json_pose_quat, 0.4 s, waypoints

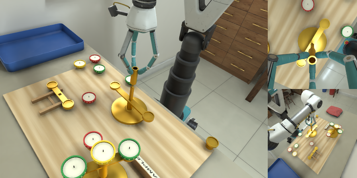R 457 -23 205, 0 0 -100, -98 19 0, 16, tips 0 -14 199, 12 7 199, -13 8 199. Base. Camera 876 246 572, -63 -39 -67, -61 79 11
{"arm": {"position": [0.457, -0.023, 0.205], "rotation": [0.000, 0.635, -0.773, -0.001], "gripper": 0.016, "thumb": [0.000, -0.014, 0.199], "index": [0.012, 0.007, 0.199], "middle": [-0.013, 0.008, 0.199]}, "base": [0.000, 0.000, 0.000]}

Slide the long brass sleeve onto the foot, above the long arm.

{"arm": {"position": [0.457, -0.023, 0.186], "rotation": [0.006, 0.635, -0.773, 0.000], "gripper": 0.001, "thumb": [0.000, -0.002, 0.195], "index": [-0.006, -0.003, 0.192], "middle": [0.002, -0.001, 0.192]}}
